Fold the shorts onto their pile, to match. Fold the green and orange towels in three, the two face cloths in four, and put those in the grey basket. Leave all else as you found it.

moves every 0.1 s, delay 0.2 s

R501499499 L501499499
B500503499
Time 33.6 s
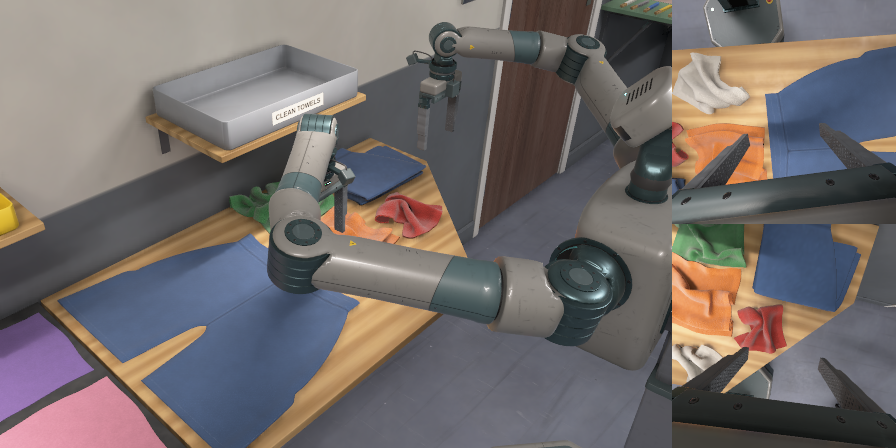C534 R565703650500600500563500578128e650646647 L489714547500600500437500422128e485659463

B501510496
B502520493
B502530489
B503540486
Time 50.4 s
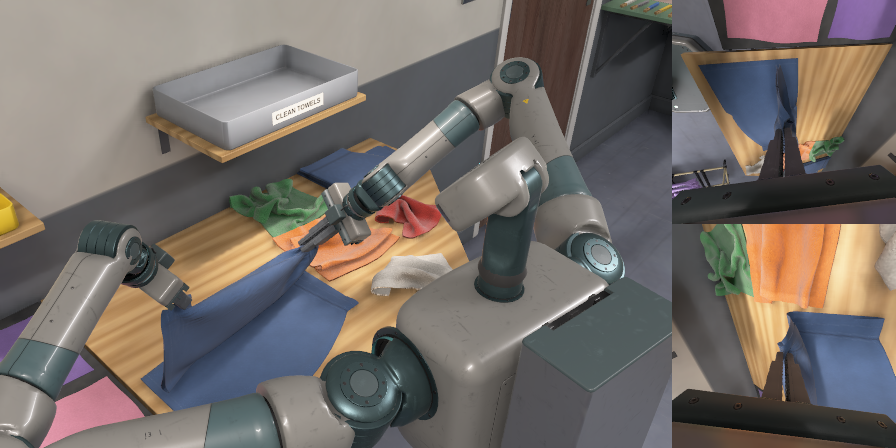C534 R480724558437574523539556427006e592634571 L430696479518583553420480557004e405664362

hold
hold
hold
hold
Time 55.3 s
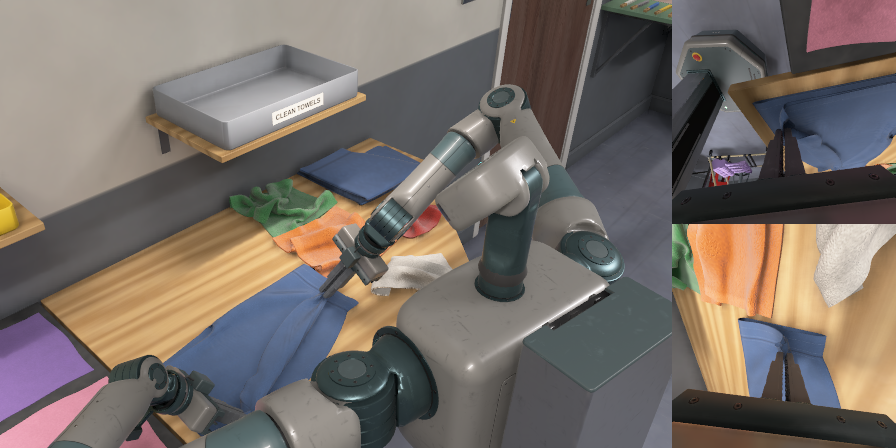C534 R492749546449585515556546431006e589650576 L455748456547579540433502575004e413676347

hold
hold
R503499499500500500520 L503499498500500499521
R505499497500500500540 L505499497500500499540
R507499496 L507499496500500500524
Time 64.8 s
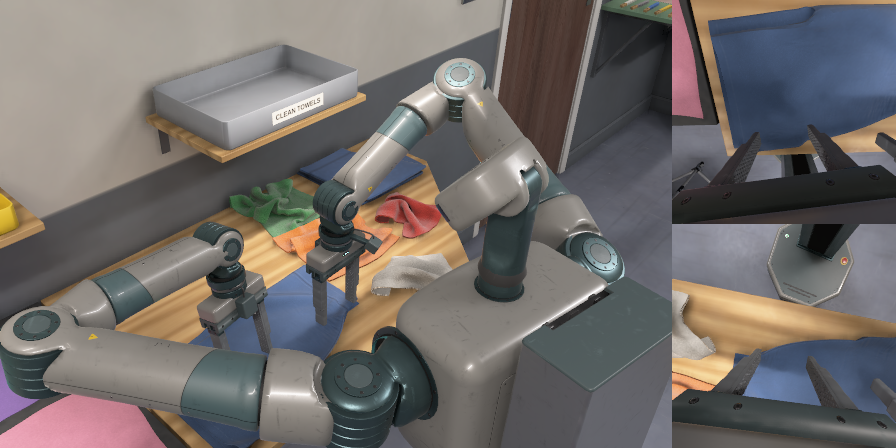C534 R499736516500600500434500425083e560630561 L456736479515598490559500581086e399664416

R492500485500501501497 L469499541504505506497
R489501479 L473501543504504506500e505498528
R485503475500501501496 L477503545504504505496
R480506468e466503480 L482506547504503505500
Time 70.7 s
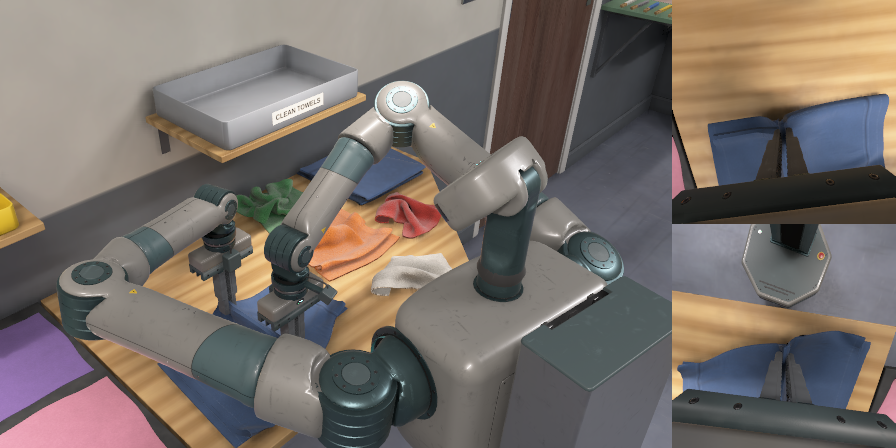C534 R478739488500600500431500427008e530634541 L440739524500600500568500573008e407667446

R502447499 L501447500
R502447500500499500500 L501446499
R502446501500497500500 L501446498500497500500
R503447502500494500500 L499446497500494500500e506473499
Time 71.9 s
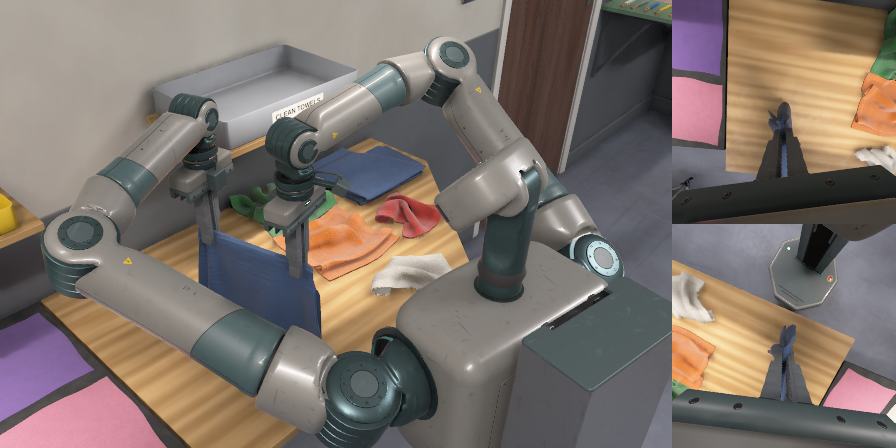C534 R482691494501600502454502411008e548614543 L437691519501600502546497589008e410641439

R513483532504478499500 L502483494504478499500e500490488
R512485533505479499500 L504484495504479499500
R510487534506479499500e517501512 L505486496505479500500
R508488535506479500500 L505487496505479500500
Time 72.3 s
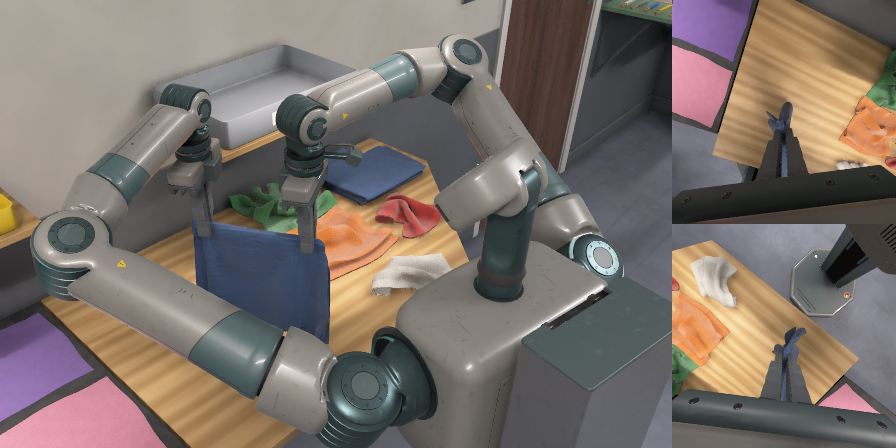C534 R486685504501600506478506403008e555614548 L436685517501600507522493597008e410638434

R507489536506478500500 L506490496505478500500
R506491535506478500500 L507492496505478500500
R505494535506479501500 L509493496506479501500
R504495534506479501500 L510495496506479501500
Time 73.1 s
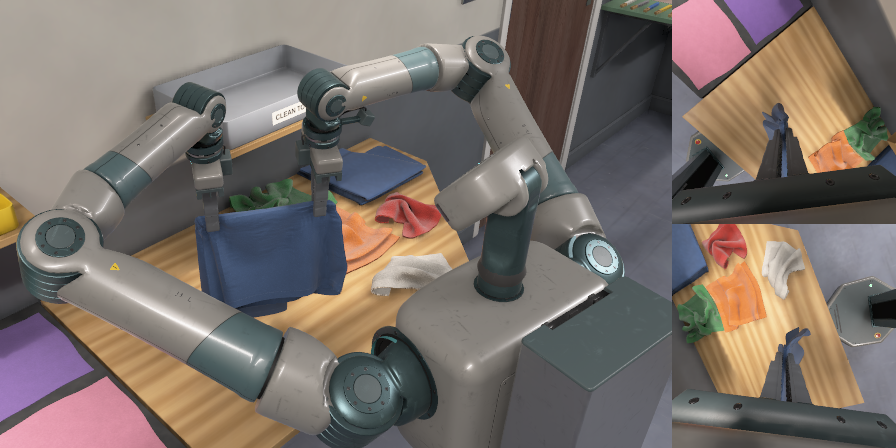C534 R490680528494598518527519406008e567618556 L440680514494598519473480594008e409632426

R497498531506479503500 L515498497505479503500
R496499531506479504500 L516499498505479503500
R496499530505478504500 L517499499505479504500
R496499529505479504500 L518498500505479503500
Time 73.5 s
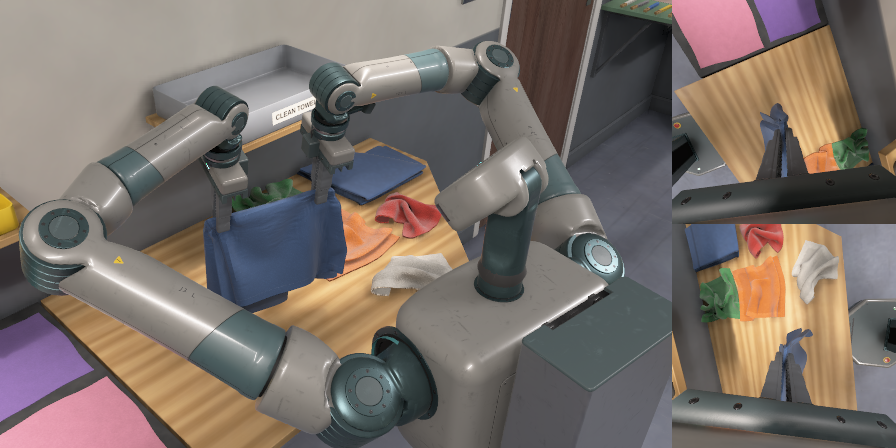C534 R489679539487597523549526417008e573622561 L444679513486596523451473583008e411628425

R496499525504482503500 L517498500504482503500
R496498519504486503500 L514498500503486502500e510486511
R497498511
L504499499501496501500
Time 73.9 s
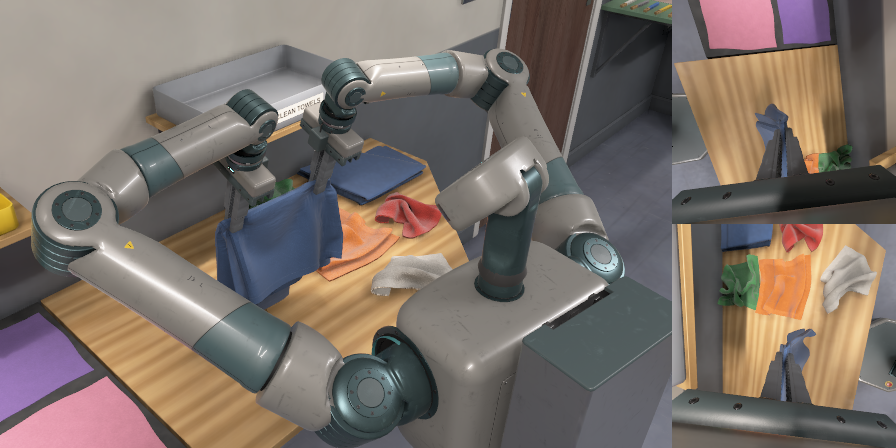C534 R488679549477595523565532432007e580627566 L450679513477594524435467568008e415623428

hold
hold
hold
hold
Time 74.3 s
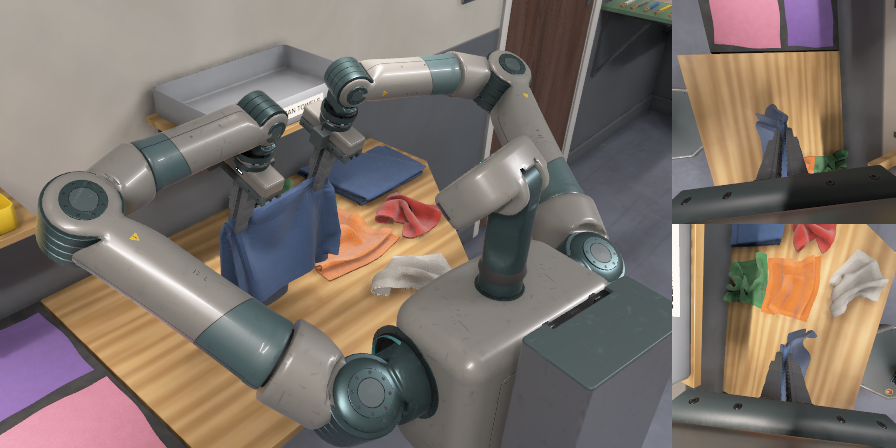C534 R487679551475594524568534435007e581629567 L451679513475594524432466564008e416620430

hold
hold
hold
hold
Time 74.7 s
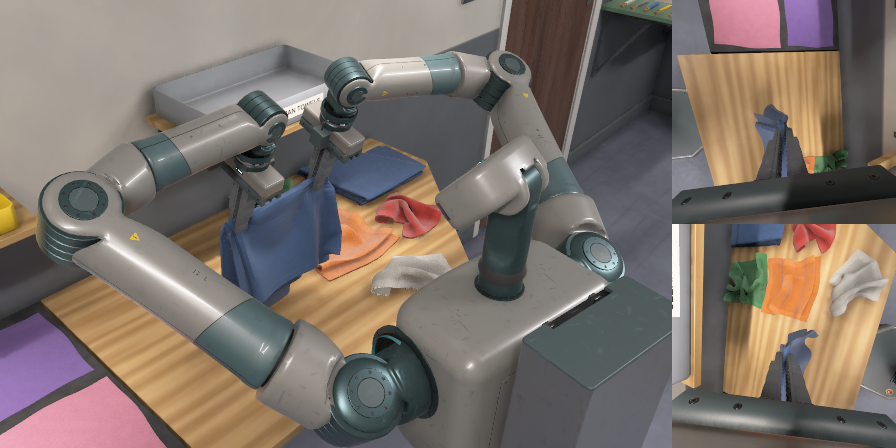C534 R487679551475594524568534435007e581629567 L451679513475594524432466564008e416620430

hold
hold
hold
hold
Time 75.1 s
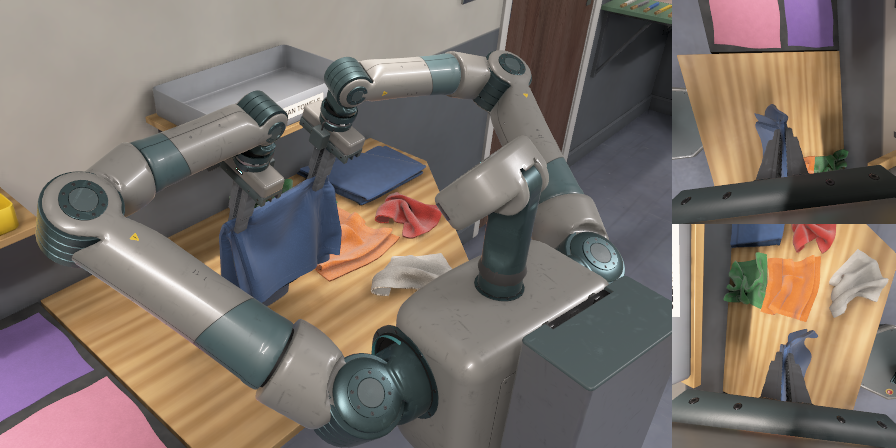C534 R487679551475594524568534435007e581629567 L451679513475594524432466564008e416620430

hold
hold
hold
hold
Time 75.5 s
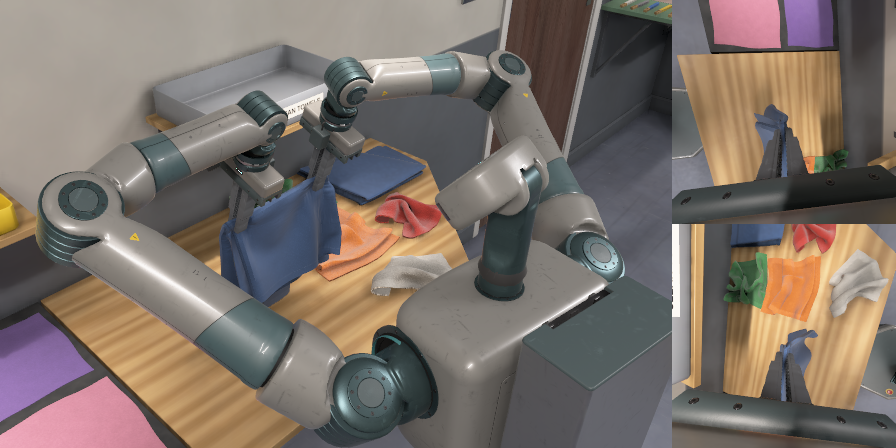C534 R487679551475594524568534435007e581629567 L451679513475594524432466564008e416620430

hold
hold
hold
hold
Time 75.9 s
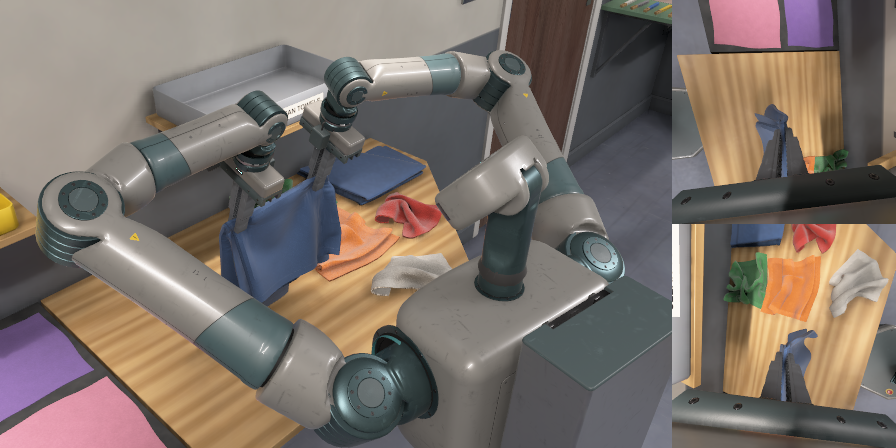C534 R487679551475594524568534435007e581629567 L451679513475594524432466564008e416620430

hold
hold
hold
hold
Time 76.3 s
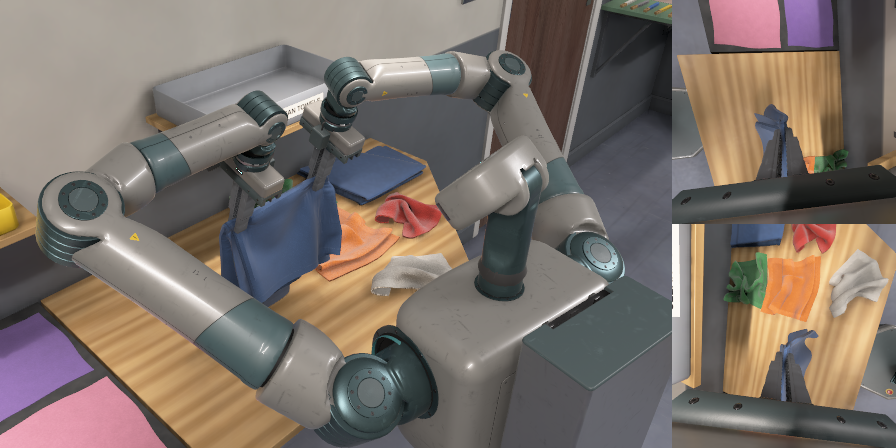C534 R487679551475594524568534435007e581629567 L451679513475594524432466564008e416620430

hold
hold
B500498500
B502492501
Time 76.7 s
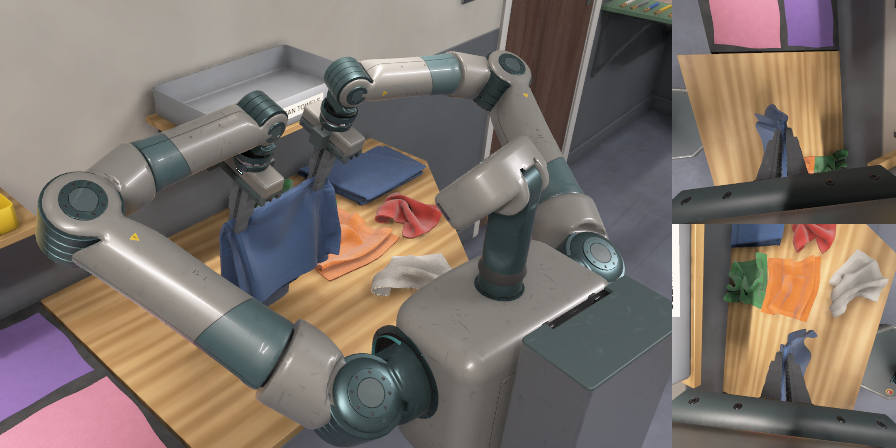C534 R487679551475594524568534435007e581629567 L451679513475594524432466564008e416620430

R502499500500499500500 B504483502
B507472502
B509463502
B511455503
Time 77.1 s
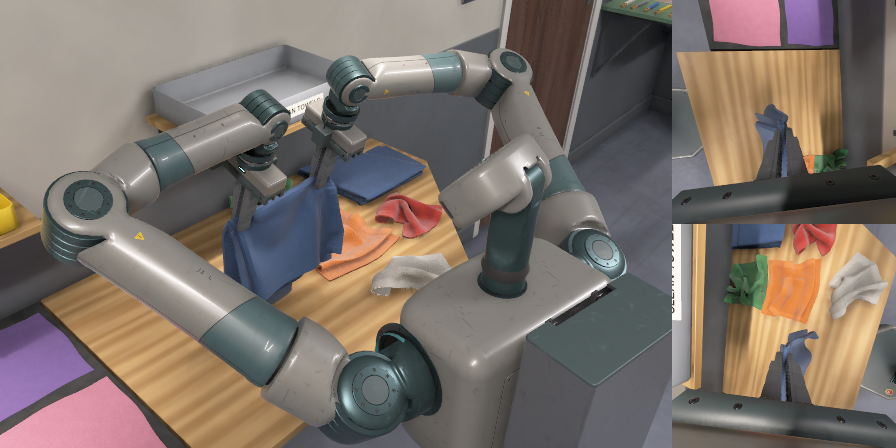C534 R489679553475594524569534436007e583629569 L453679515475594524431466564008e418620432

B512448504
B513442505
B515437505
B516434505
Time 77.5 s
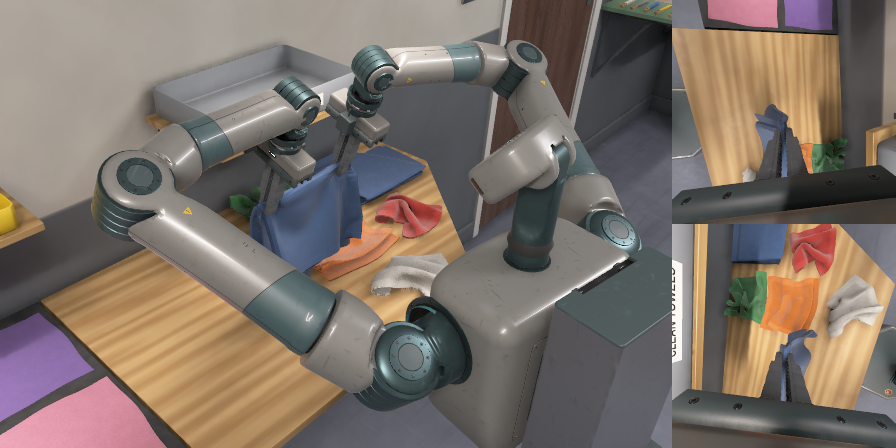C534 R501680568475594523569534437007e594629584 L466680530475594523431466564008e430620445

B517431505
B517429506
B517429506
B516430505
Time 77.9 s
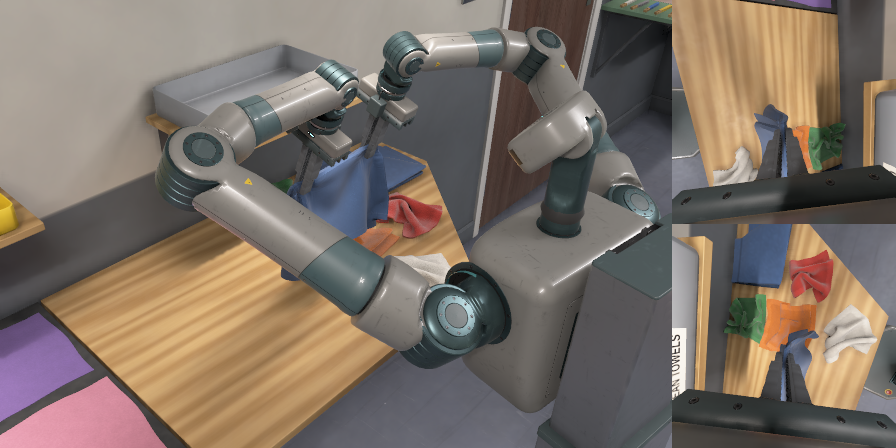C534 R517680589475594523570534438007e609629605 L483680551475594523430466563008e448620464

L501498498 B516433505
B515437505
B514442505
B512448504
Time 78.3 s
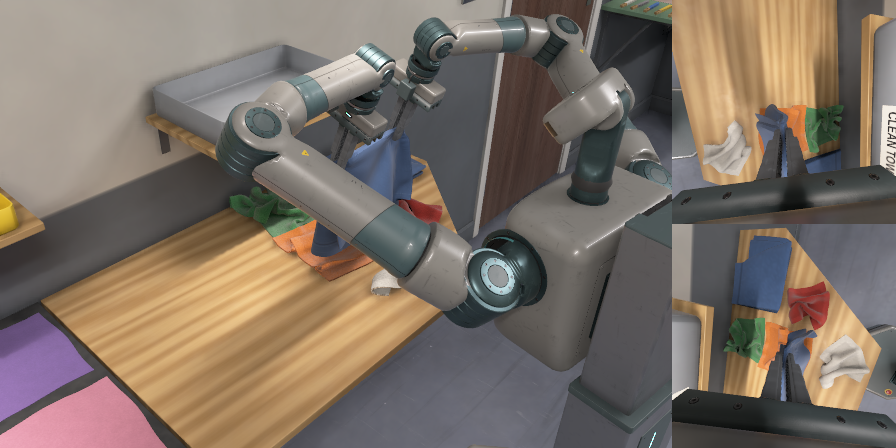C534 R534679611474594522571534439007e626629628 L500679572474594523429466561008e467620484

B510456503
B508464502
B507473502
R499498497501500500500 B505482502
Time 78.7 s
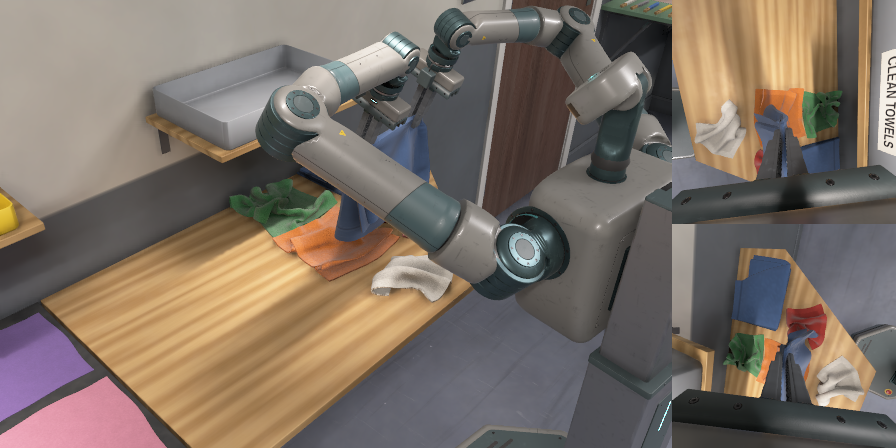C534 R546680627474594522572534439007e638629646 L512679587474594522428466561008e481620500

B502492501
hold
hold
hold
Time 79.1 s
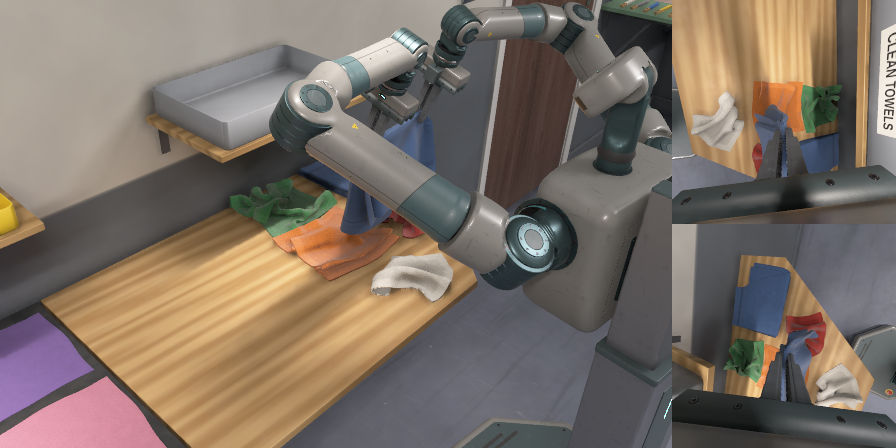C534 R549680632474594522572534440007e642629653 L516679592474594522428466560008e486620506

hold
hold
hold
hold
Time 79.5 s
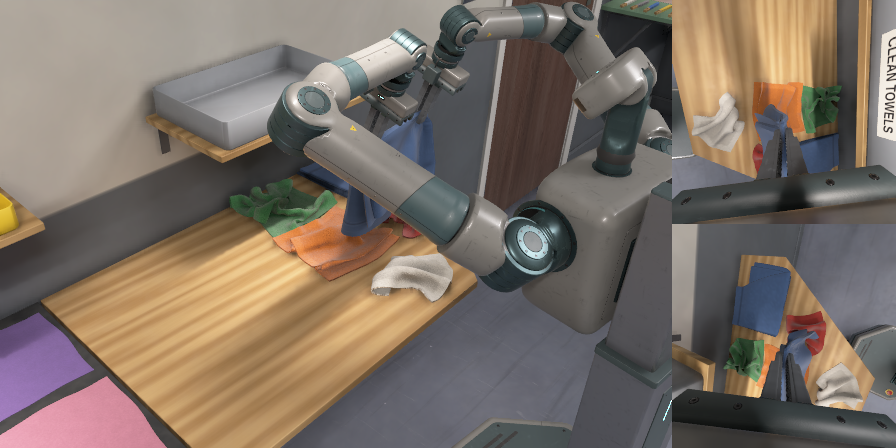C534 R549679631474594522572534440007e642629653 L515679591474594522428466560008e486620506

hold
hold
hold
hold
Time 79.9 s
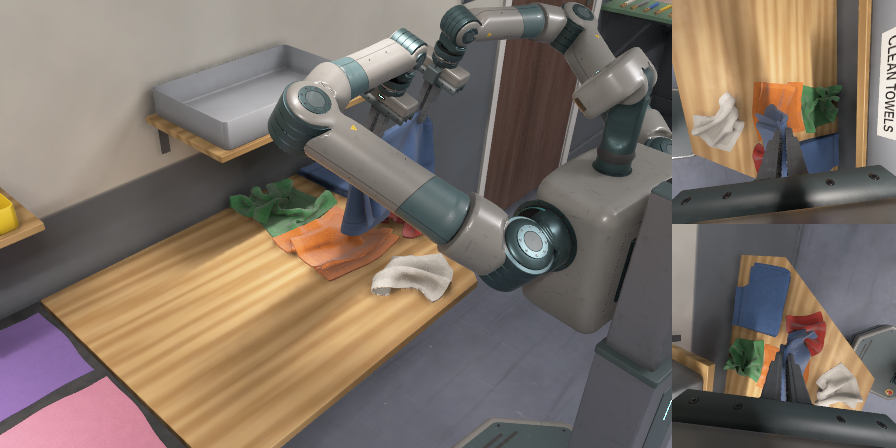C534 R549679631474594522572534440007e642629653 L515679591474594522428466560008e486620506

hold
hold
hold
hold
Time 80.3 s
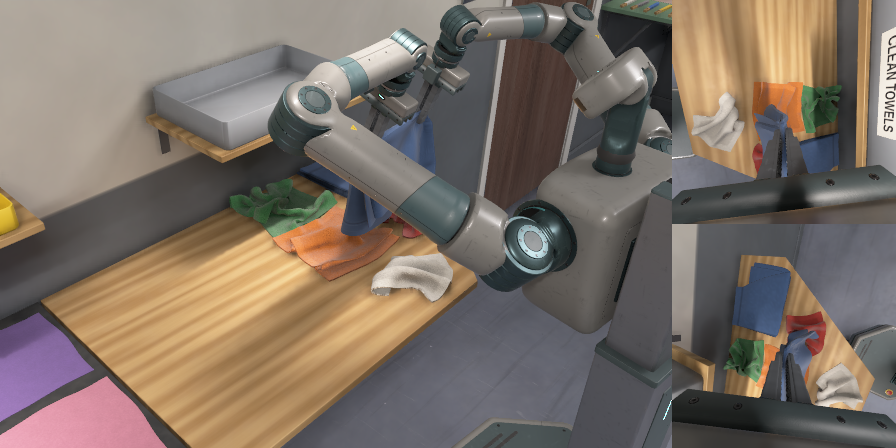C534 R549679631474594522572534440007e642629653 L515679591474594522428466560008e486620506

hold
hold
hold
hold
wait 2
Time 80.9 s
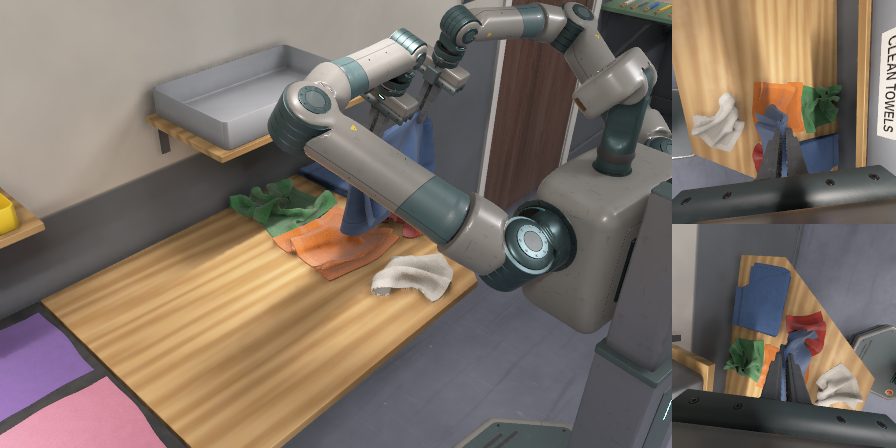C534 R549679631474594522572534440007e642629653 L515679591474594522428466560008e486620506

R506499505501500501500 L505499506502500502500
R511499513502501502500 L509499514503500504500
R518499524503501503500 L515499525506501508500
R522500532504502504500 L520499534508502510500
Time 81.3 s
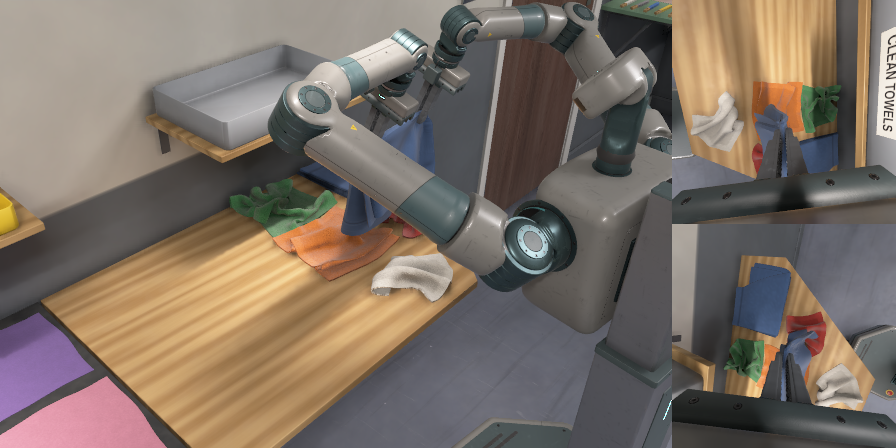C534 R550679632473594523572535440007e643629653 L516680592473593523428464560008e486620506

R524500538504502505500 L521500540510502512500
R524500540504502506500 L520500543510502512500
R522500541505502506500 L518500543510502513500e523491540
R520500541505502506500 L516500543511502514500e524492540
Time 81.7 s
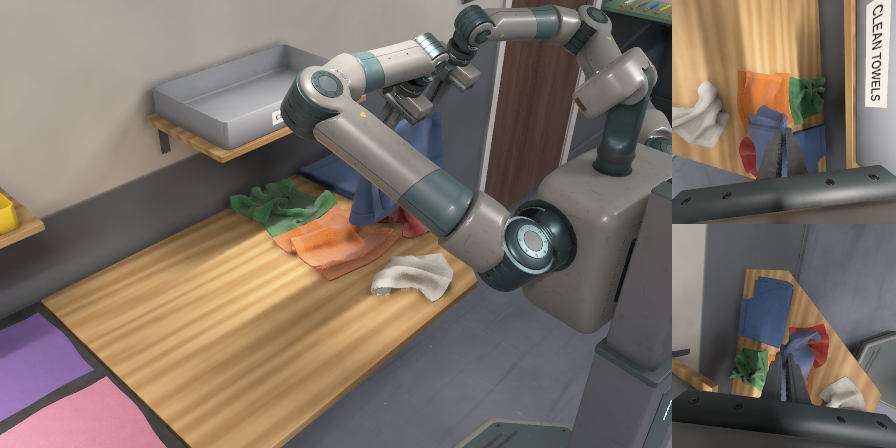C534 R557680643470591527569541440007e652632656 L522680604464587532434451557008e490618516

R518500541506502506500 L515499543512502514500e525494540
R516500542506502507500 L513500544513502515500e525498540
R513500543506501507500 L511500545513501515500
R510501544506501507500 L508500545514501516500
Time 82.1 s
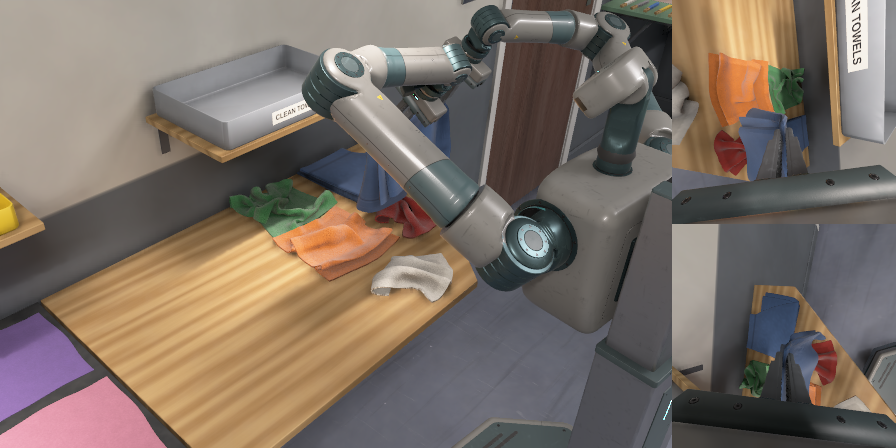C534 R564680657464587533564549441007e666637660 L528680619452576544444435552008e499615529

R506500545507500507500e525515504 L505499545514500516500
R503501545507500507500 L502500544515500516500
R498500544508500507500 L498500543515500516500
R494500542507500507500 L494501541515500517500
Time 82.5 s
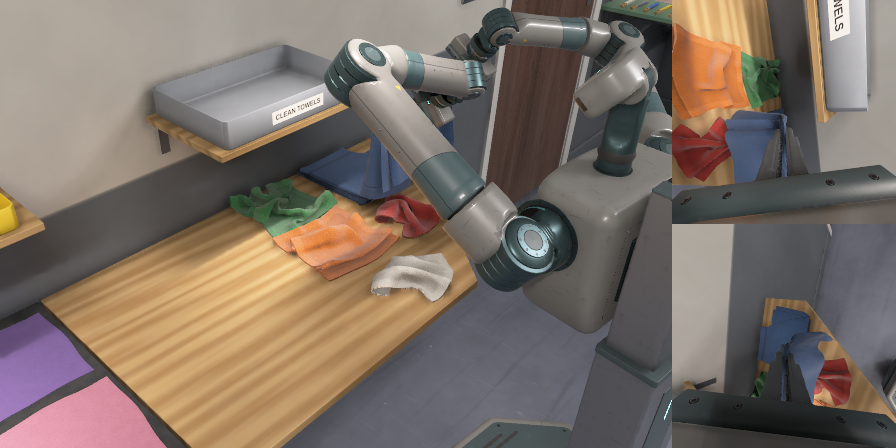C534 R567681672457582539560558444007e676643661 L531681634440559555457419540008e509615543

R488501541507500507500 L488501540515500517500
R483501539506500506500 L482502539514500516500e516520529
R479502538505500505500 L477501538514500516500
R476502537504500505500 L474502537513500515500
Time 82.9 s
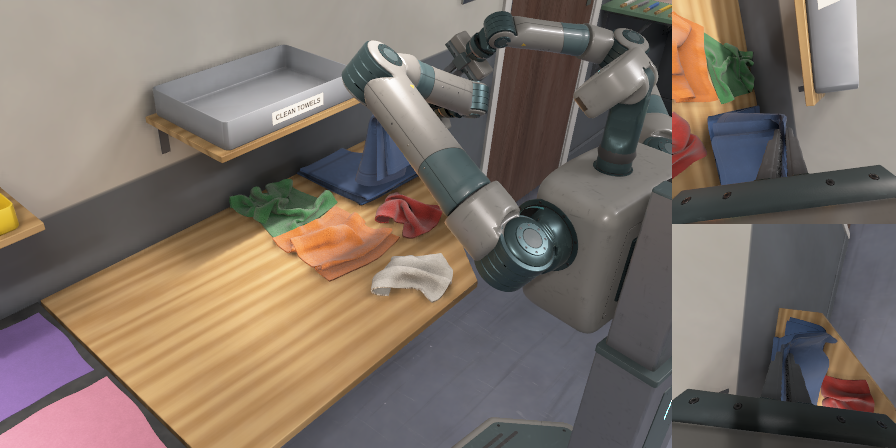C534 R566682687451575545555566449007e681647662 L530682649432537563473407525008e517620555

R473502536504500505500 L471502535513500515500
R471502535504500504500e477508502 L469503534512500514500e505529520
R468502532504500504500e473506502 L466502531512500514500e504529518
R466502529504500503500e469505501 L464502529511500513500
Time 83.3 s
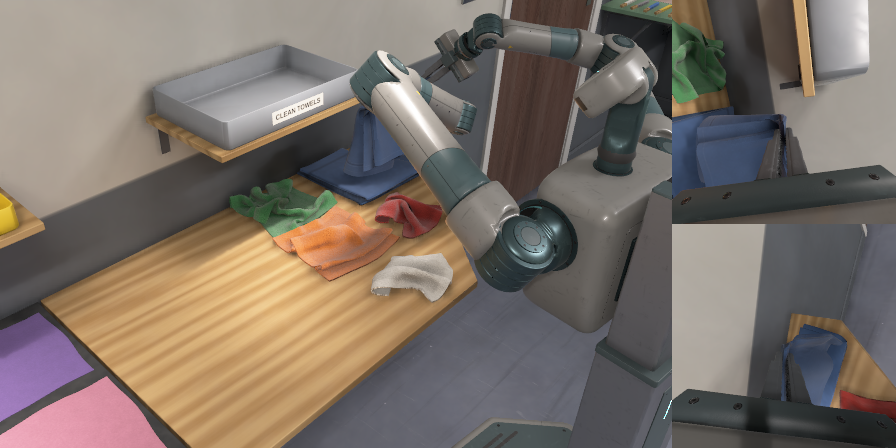C534 R558683701448570548552571452007e677651664 L522683663427516567489401511008e521628563

R464502528503501503500e465506500 L462501527510500512500e491539511
R463502527 L461501526509500510500e483547507
R462502526502500502500 L460502525508500509500e480551504
R462501526502500502500 L459502525508500509500e486548505
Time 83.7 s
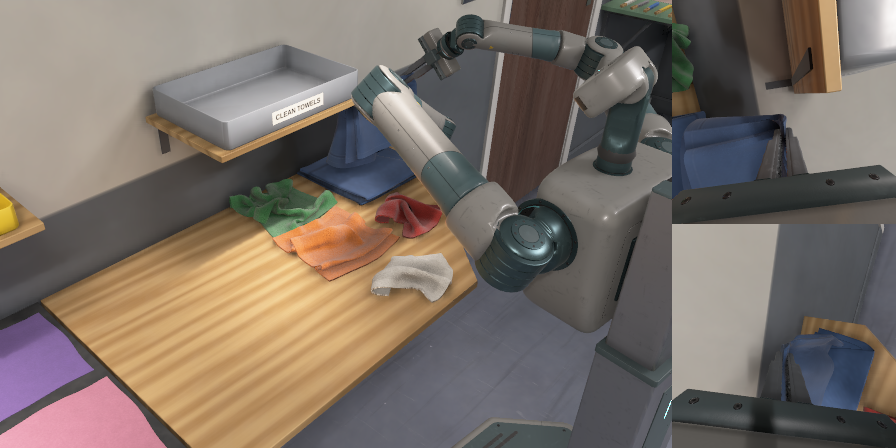C534 R546685712446567550549574454007e668653664 L511684674427497568503400498008e522637569

R463500526502500502500 L460501525508500509500e490549506
R464500526502500502500 L461501525508500509500e495548507
R464501526 L460501525506500507500e498545507
R464501524 L460502524504500505500e500541505
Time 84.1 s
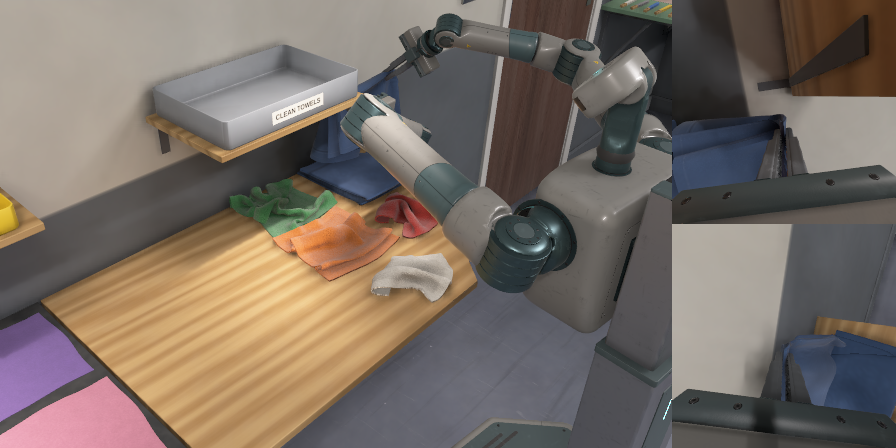C534 R534686722445566551548575455007e654654664 L499686684428484567512401489008e517653570

R468501520 L465501520e502534505
R474500515 L470501514502500502500
R481499510 L478499509501500502500
R487498506 L484498505
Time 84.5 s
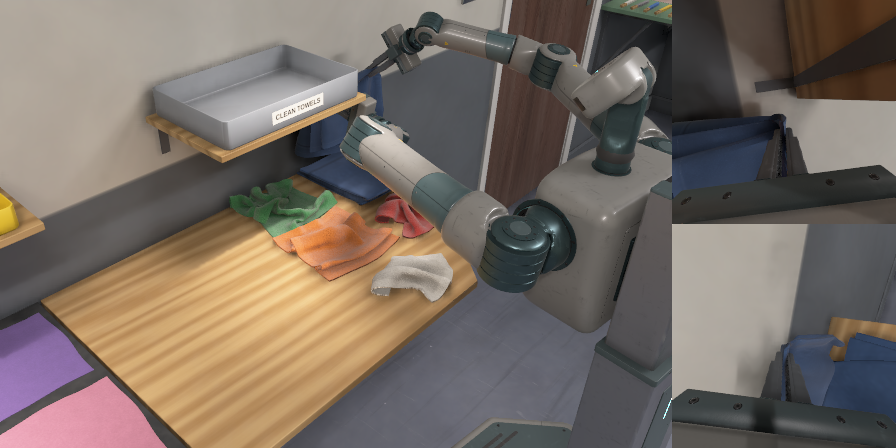C534 R522687731444565551548576456007e638656660 L487687694429478566516403485008e517666572

R493498503
L495498499
hold
hold
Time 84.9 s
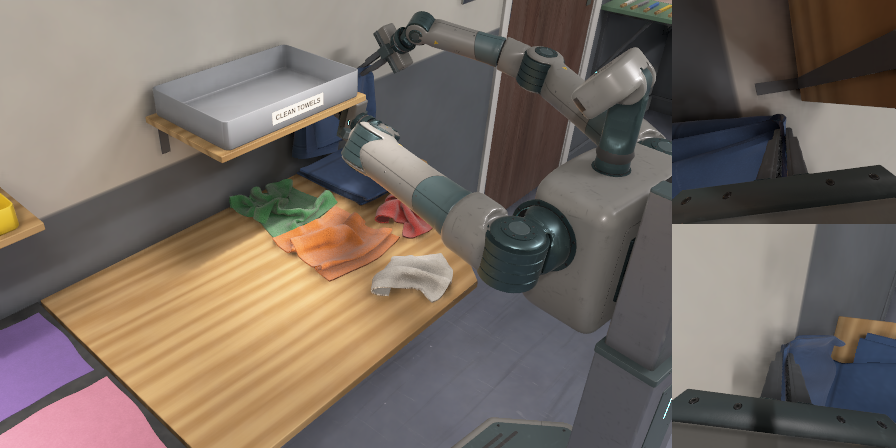C534 R518687734444565551548576456007e630657658 L482687696429476566518403484008e517670573

hold
hold
hold
hold
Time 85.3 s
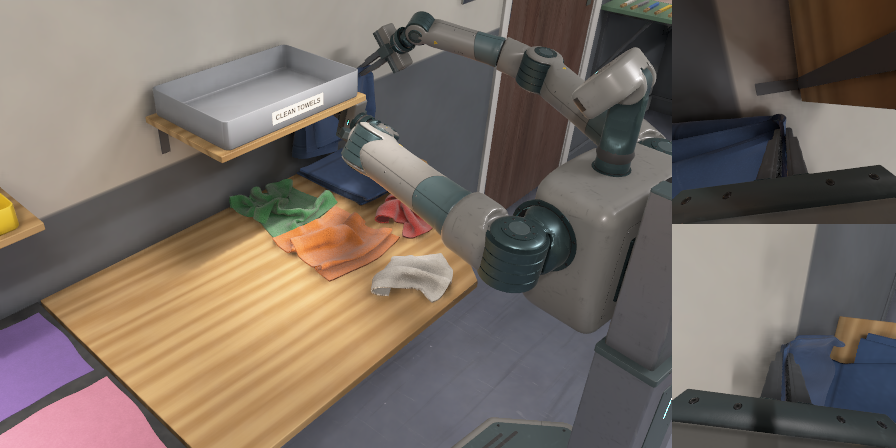C534 R518687734444565552548576456007e629657657 L482687696429476566518403484008e517670573

hold
hold
hold
hold
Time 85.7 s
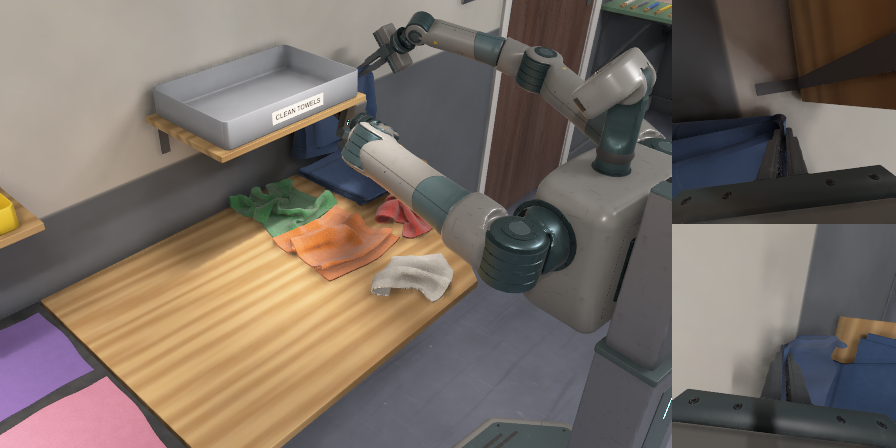C534 R518687734444565552548576456007e629657657 L482687696429476566518403484008e517670573

hold
hold
hold
hold
